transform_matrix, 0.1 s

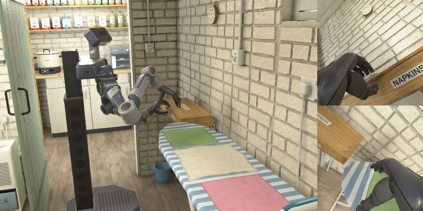R 423 -265 177, 0 0 -100, 100 0 0, 96, tips 15 -12 123, 21 106 124, 4 106 125, -13 107 122, -28 104 102. L 507 78 58, 97 0 -26, -26 0 -97, 33, tips 15 -23 124, 21 -70 125, 4 -72 125, -12 -71 122, -28 -73 109. Base. Camera -19 -1925 651, 22 94 -26, 97 -23 -3
right matrix: 0.000 1.000 -0.002 0.423 1.000 0.000 0.001 -0.265 0.001 -0.002 -1.000 0.177; gripper: 0.096; thumb: 0.015 -0.012 0.123; index: 0.021 0.106 0.124; middle: 0.004 0.106 0.125; ring: -0.013 0.107 0.122; little: -0.028 0.104 0.102
left matrix: 0.001 -0.259 0.966 0.507 -1.000 0.003 0.002 0.078 -0.003 -0.966 -0.259 0.058; gripper: 0.033; thumb: 0.015 -0.023 0.124; index: 0.021 -0.070 0.125; middle: 0.004 -0.072 0.125; ring: -0.012 -0.071 0.122; little: -0.028 -0.073 0.109
base: 0.000 0.000 0.000

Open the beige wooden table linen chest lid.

left matrix: 0.002 -0.259 0.966 0.507 -1.000 0.002 0.003 0.078 -0.003 -0.966 -0.259 0.058; gripper: 0.026; thumb: 0.015 -0.026 0.124; index: 0.021 -0.065 0.125; middle: 0.004 -0.067 0.125; ring: -0.012 -0.066 0.122; little: -0.028 -0.068 0.109
